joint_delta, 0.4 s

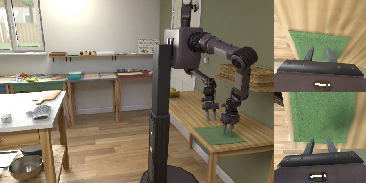R joints 42 78 -102 111 -31 -19 13, 243 -320 74, 1 14 -99, 100 9 2, 42. L joints 37 10 -93 87 -48 -43 51, 252 -125 76, 1 -30 -95, 100 -1 1, 42. Torso joints 932. Base. Camera -589 -1359 676, 21 94 -27, 98 -22 0

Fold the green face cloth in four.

R499494511480490523556500 L497479500471510511488500 B500500500
